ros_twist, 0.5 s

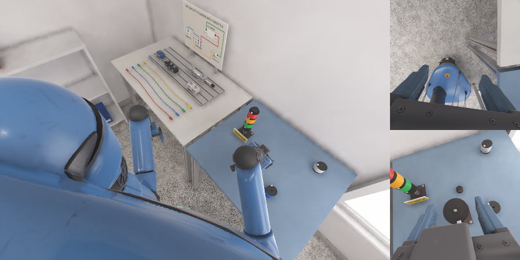R 487 -65 225, 61 -31 -73, -46 -89 -1, 74. L 342 422 131, 3 1 -100, 74 -67 1, 94. Base. Camera 91 35 866, 47 27 -84, 49 -87 0

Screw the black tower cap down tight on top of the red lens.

right_twist: {linear: {x: 0.095, y: -0.115, z: 0.021}, angular: {x: -0.09, y: 0.27, z: 0.35}}
right_gripper: {position: 0.074}
left_twist: {linear: {x: 0.000, y: 0.000, z: 0.000}, angular: {x: 0.00, y: 0.00, z: 0.00}}
left_gripper: {position: 0.094}
cmd_vel: {linear: {x: 0.000, y: 0.000}, angular: {z: 0.000}}
